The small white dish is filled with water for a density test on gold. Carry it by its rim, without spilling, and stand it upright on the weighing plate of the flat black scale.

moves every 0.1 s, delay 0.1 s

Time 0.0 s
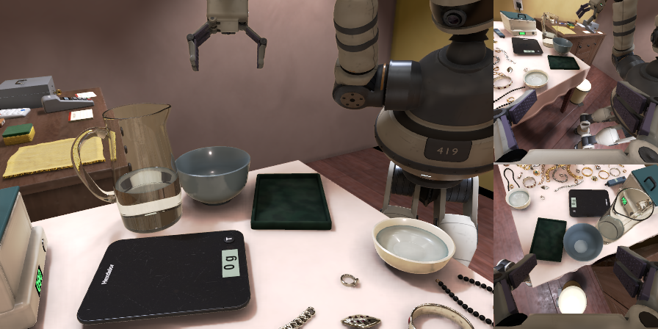C524 R489524429497582443400494497120e549485428 L618530362422540548539472588120e715526374

hold
R502502498500499500500
R505505495500498499500
R511510489501496499500
R516515482502493499500
R522521474502489498500
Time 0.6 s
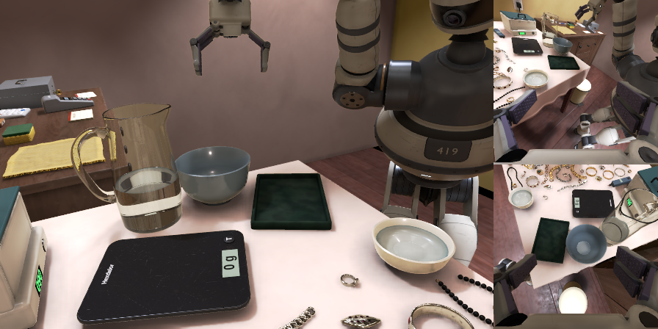C524 R492527426500582443400495493120e550486426 L618530362422540548539472588120e715526374

R525525467503487497497e515514479
R527526462504485497500e517517476
R528526457505484497489e518520476
R527526454505483497500e517520478
R525525452505482497487e514521479
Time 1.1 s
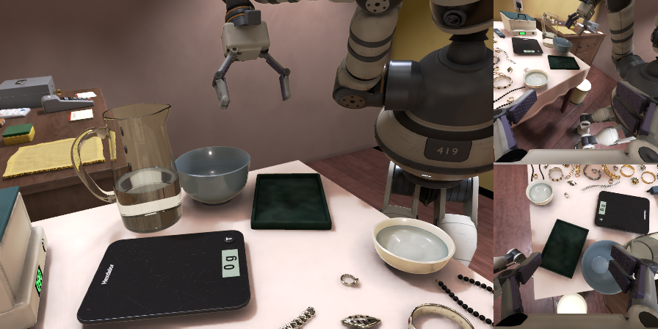C524 R505539409516586451405500470106e558492416 L618530362422540548539472588120e715526374

R523522450505482497500e512514486
R522521450505482497487e509504496
R521519449505481497500e503498502
R519516450505481497487e496499501
R518515449504481498500e489501500
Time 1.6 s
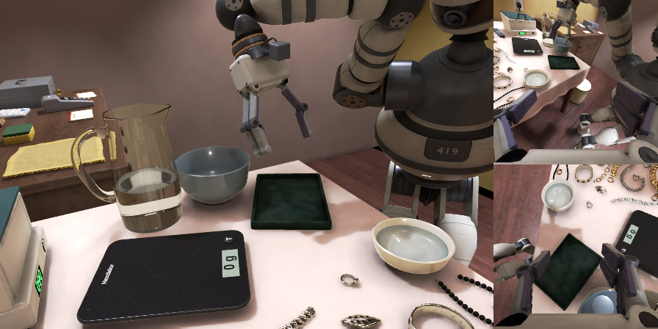C524 R516550385533589468419510443081e564498411 L618530362422540548539472588120e715526374

R518514449504481498487e484505498
R519513449503481499500e481510495
R520511451501481499488e478513493
R523512454499480500500e482516491
R527513459496480501487e489514492
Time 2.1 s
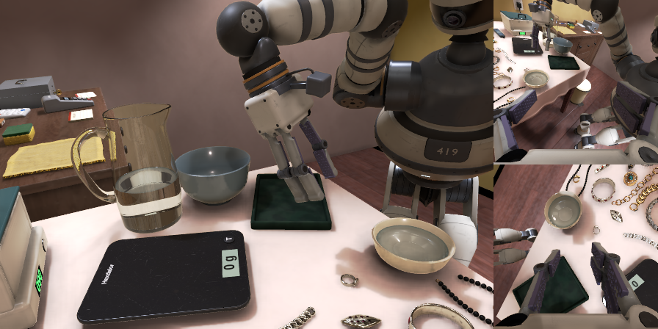C524 R525557361544589487442517420051e556502408 L618530362422540548539472588120e715526374

R533513471492482504500e510501498
R539512486488486506500e532482509
R533509498488490506500e529472516
R518504502e505473520
Re481480519
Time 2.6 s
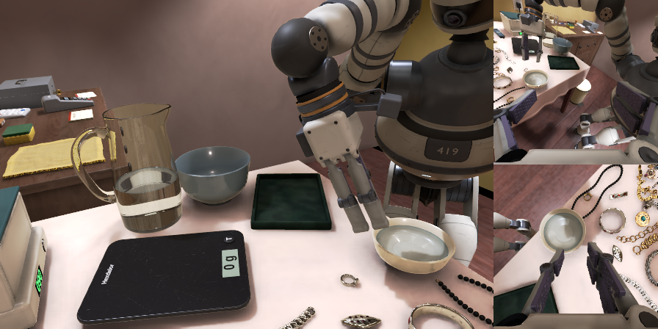C524 R541563352540591486463502407040e561500409 L618530362422540548539472588120e715526374

Re471485518
R499499500e468489518
Re467492517
Re467496516
Re466499516
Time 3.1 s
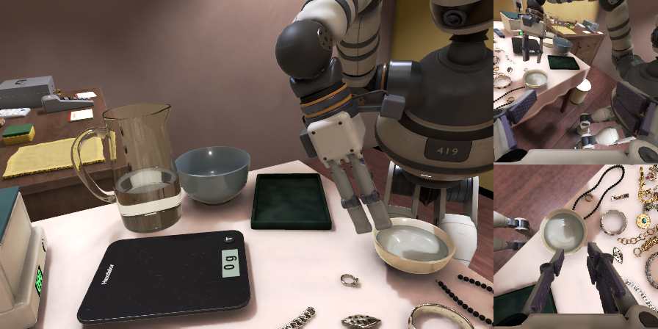C524 R541563352540591486463502407040e549493417 L618530362422540548539472588120e715526374

Re467503514
R500499500e467506513
Re467509511
Re468513510
Re469516509
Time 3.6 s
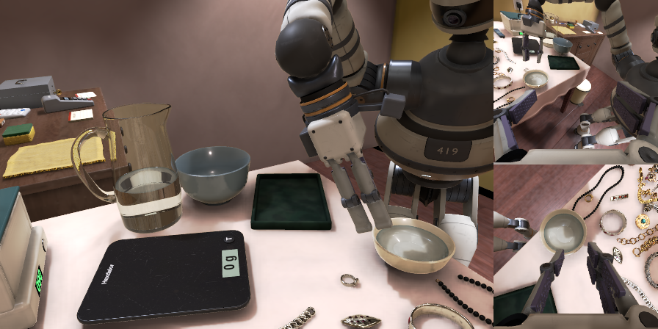C524 R541563352540591486463502407040e533495424 L618530362422540548539472588120e715526374

Re471519507
Re473520505
Re475522504
Re477524502
Re479526501
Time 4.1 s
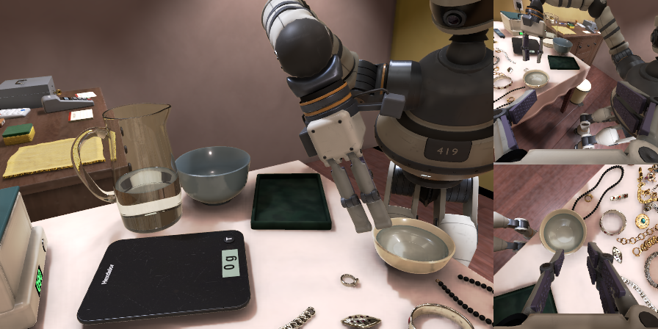C524 R541563352540591486463501407040e519504427 L618530362422540548539472588120e715526374

R501501500500500500490e481527500
R511504508495499504500e479518513
R525507519488498507500e480501529
R533507529484499509500e483490539
R532505533485500509500e487489537
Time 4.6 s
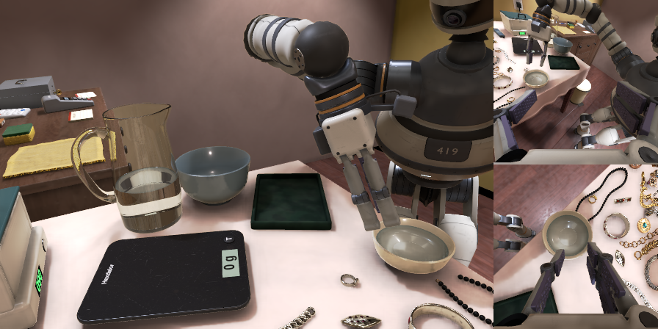C524 R547565356534591477464490407033e509512432 L618530362422540548539472588120e715526374

R527504531487500508500e489495530
R521502527490500506500e491499522
R515502520493501504500e493502515
R510501514495501502500e495503509
R505501507498500501500e497503504
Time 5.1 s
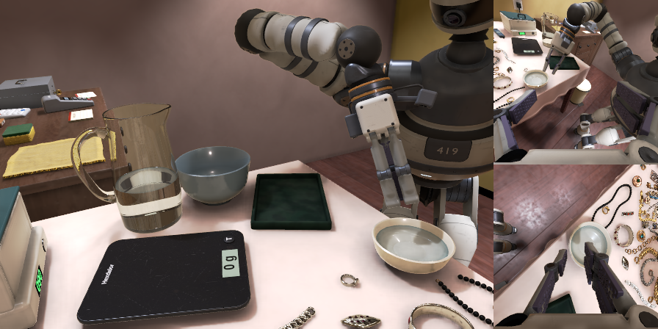C524 R558566369523588459465468412030e504510446 L618530362422540548539472588120e715526374

R502500503
hold
hold
hold
R501504499
R502509497
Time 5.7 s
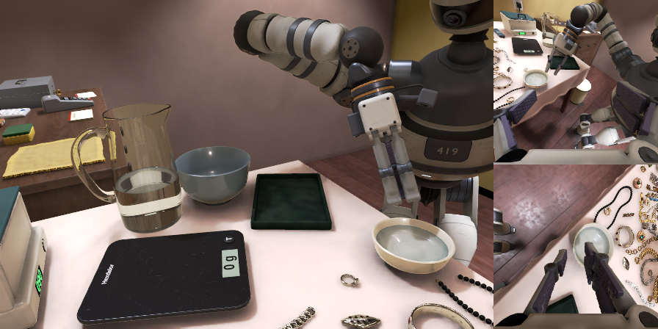C524 R558566370522588458466467412030e504510447 L618530362422540548539472588120e715526374

R503516494
R504519492
R505519491
R505517492
R503514494
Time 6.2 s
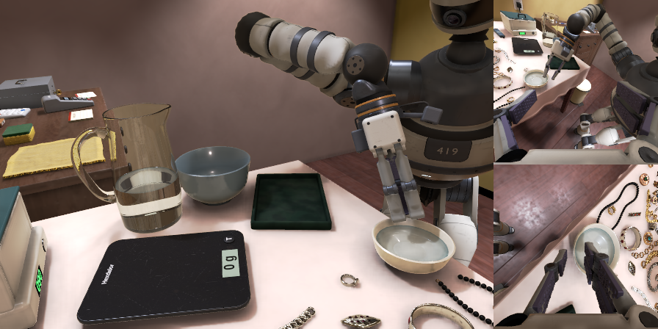C524 R560573367522588459466467412030e505511443 L618530362422540548539472588120e715526374

R502509496
R501504498
hold
R500500500
R500500500500500500470
hold
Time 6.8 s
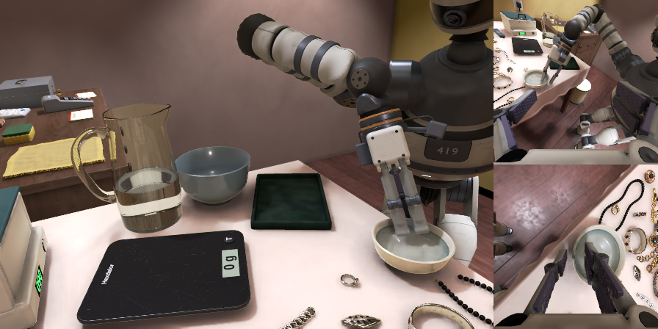C524 R561577366522588458466467412030e506512440 L618530362422540548539472588120e715526374

hold
hold
hold
hold
hold
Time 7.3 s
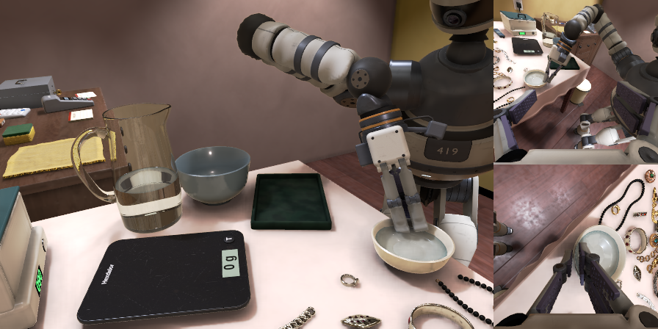C524 R561577366522588459466467412010e506512440 L618530362422540548539472588120e715526374

R500498500
R500495500
R500489500
R500484500
R500480500
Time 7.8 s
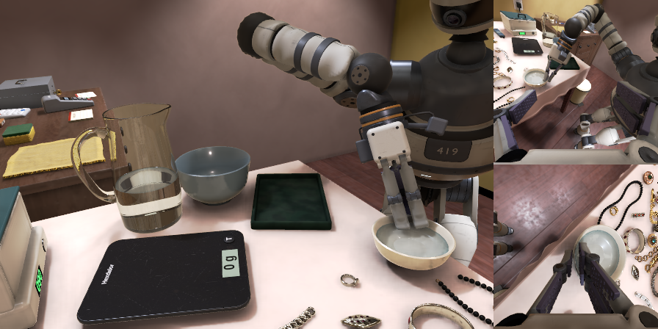C524 R561575366523588459466468412010e506511440 L618530362422540548539472588120e715526374

R500479500e500497504
R500483500
R500489500
hold
R500497500
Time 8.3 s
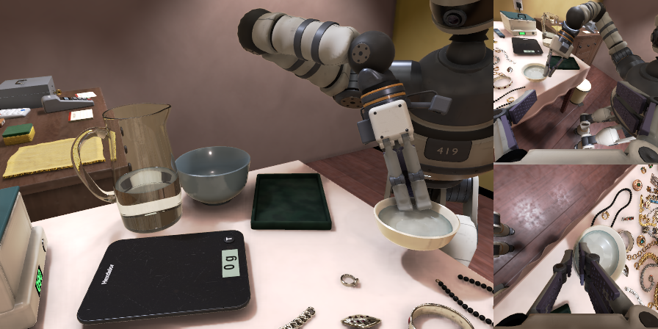C524 R561568366522588459466468412010e506510442 L618530362422540548539472588120e715526374

hold
hold
hold
hold
R499499500499501500500
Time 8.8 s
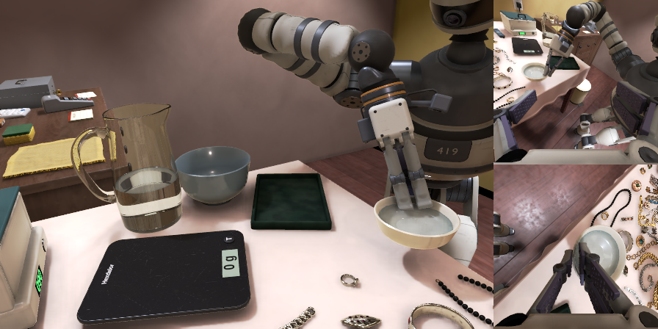C524 R561567366522588459466468412010e506510442 L618530362422540548539472588120e715526374

R498498499
R494497499499503501500
R488496498500506501500
R480496497499510500500
R472496495499513500500
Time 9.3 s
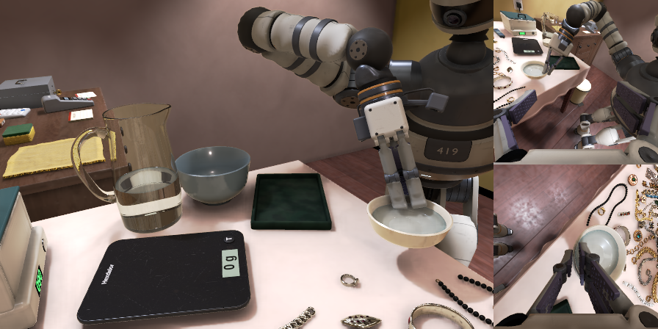C524 R558567365520588457461467414010e506509443 L618530362422540548539472588120e715526374

R463498494499516500500e492508510
R456498492500518501500e490513508
R449499491500519500500
R445500491500519500500
R443500491499519501500
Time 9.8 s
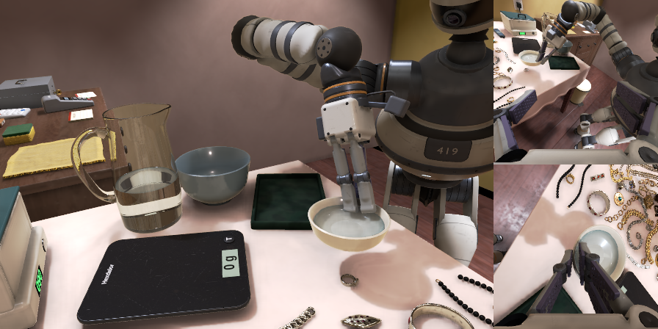C524 R538566361508588454438468428010e502513447 L618530362422540548539472588120e715526374

R442499490499519501500
R442499489499520501500e497506501
R442499489500520501500
R441499488500520501500
R441499488499519502500
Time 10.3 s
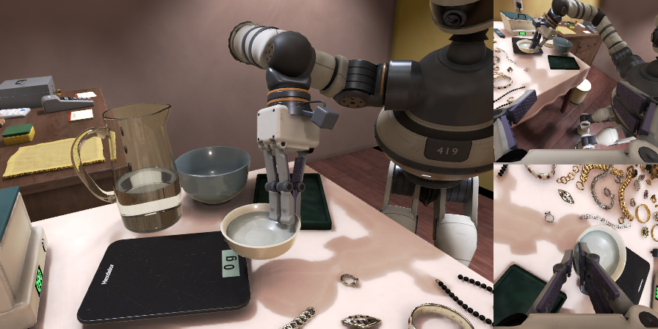C524 R510566357493589454418468452010e500516450 L618530362422540548539472588120e715526374

R443499488499519502500
R446500488499519502500
R453501489499518501500
R462504490499516501500e504506483
R471506493499512502500
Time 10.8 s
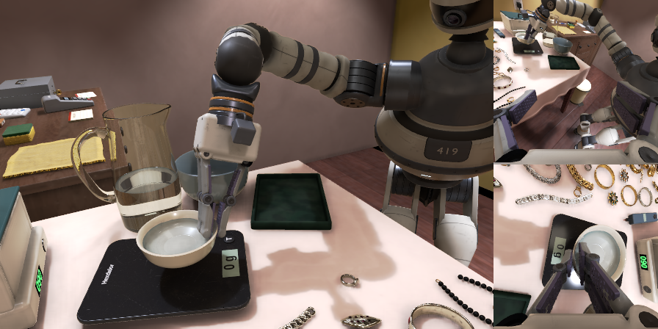C524 R484567351479589458408468479010e502516443 L618530362422540548539472588120e715526374

R480509494500509502500
R489509496
R495510498499503501500
R499508499499501501500
R500507500
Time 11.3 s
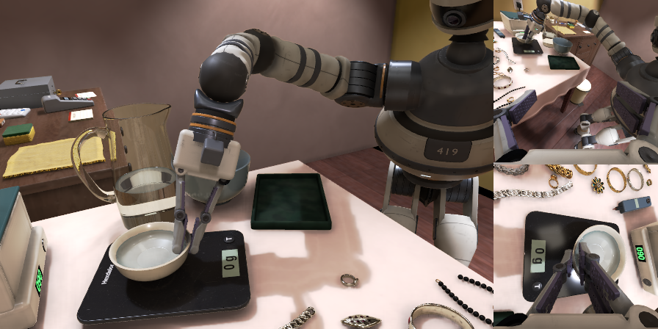C524 R477571349474588461406467490010e503519438 L618530362422540548539472588120e715526374

R501504500
R500502500
R500501500
hold
hold
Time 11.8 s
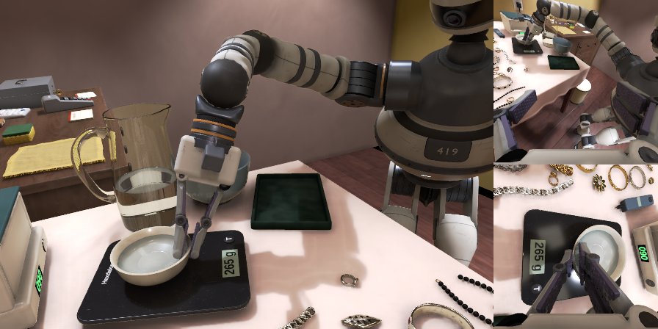C524 R477573349473588461406467490010e503520438 L618530362422540548539472588120e715526374

hold
hold
hold
hold
hold
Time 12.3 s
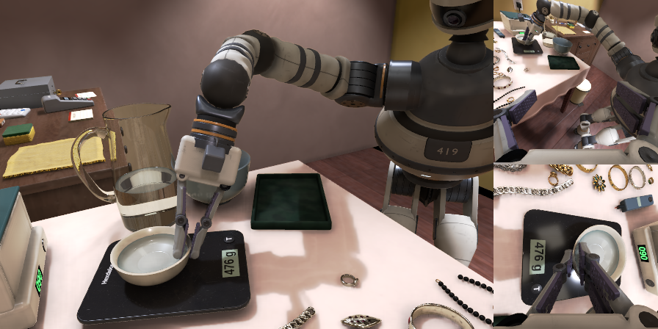C524 R477573349473588461406467489010e503520438 L618530362422540548539472588120e715526374

R500499500
hold
hold
hold
R500500500500500500517
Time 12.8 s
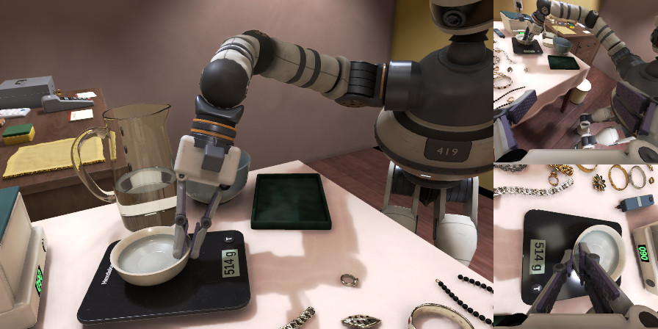C524 R477573349474588461406467489010e503520438 L618530362422540548539472588120e715526374

hold
hold
R500500500500500501500
hold
hold
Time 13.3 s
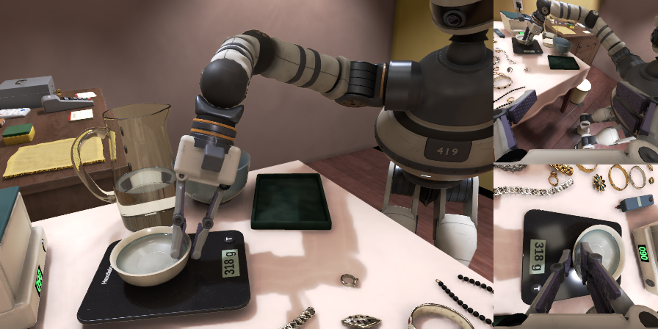C524 R477573349473588461406467489024e503519438 L618530362422540548539472588120e715526374

hold
R501498501
R502494503
R504488506
R505483508500500499509
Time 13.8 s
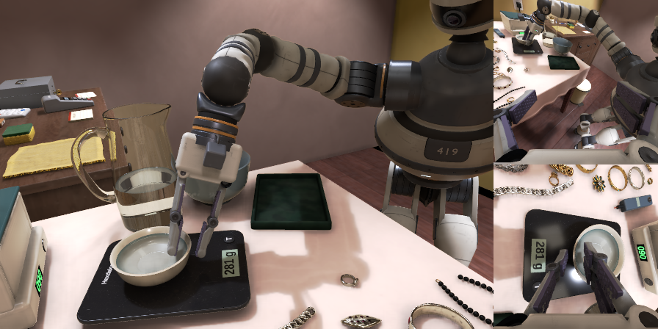C524 R477572350473588461406466489027e503519439 L618530362422540548539472588120e715526374

R507480510
R508478512501500499524e503484511
R509478513e508476512
R509478513500500500520e510473512
R509481513e510476512
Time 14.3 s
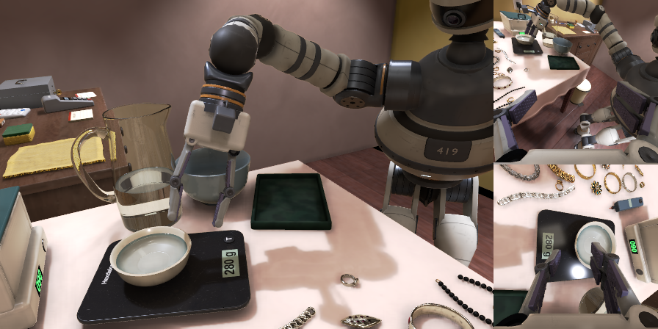C524 R481562355474588461406467489054e504512444 L618530362422540548539472588120e715526374

R508484511e509480511
R506489509501500500500e506487507
R504493506e504492504
hold
hold
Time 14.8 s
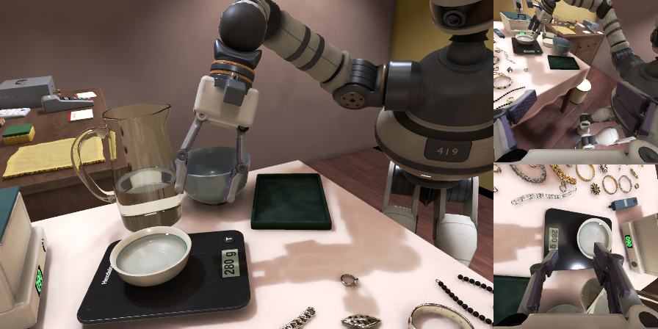C524 R484556360473588461406467489060e507504449 L618530362422540548539472588120e715526374

hold
hold
hold
hold
hold
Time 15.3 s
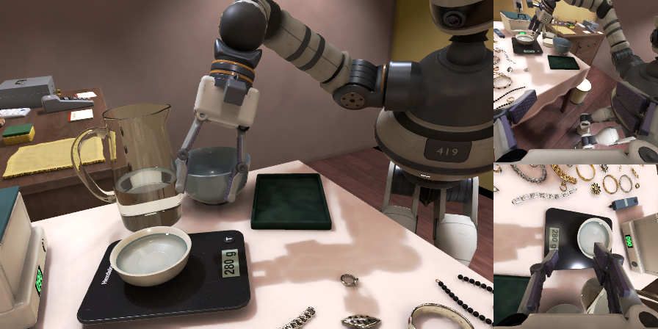C524 R484556360474588461406467489060e508504449 L618530362422540548539472588120e715526374

hold
hold
hold
hold
hold
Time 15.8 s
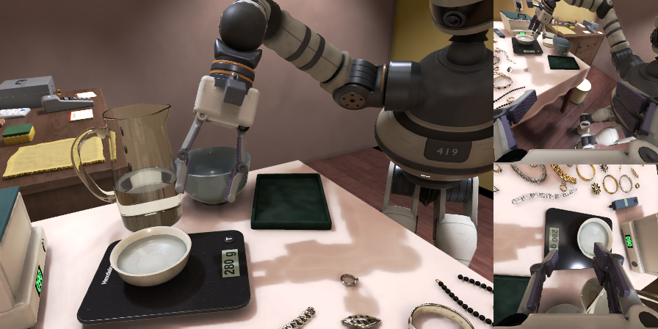C524 R484556360474588461406467489060e508504449 L618530362422540548539472588120e715526374

hold
hold
hold
hold
hold
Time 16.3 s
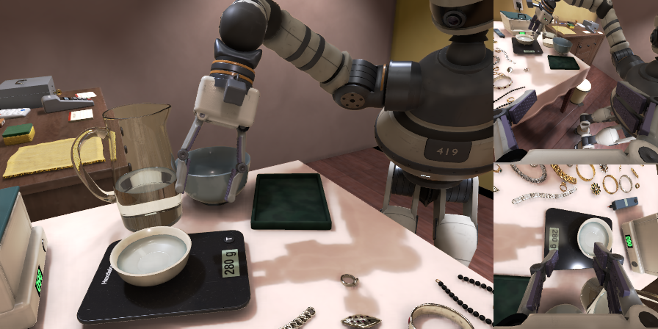C524 R484556360474588461406467489060e508504449 L618530362422540548539472588120e715526374

done
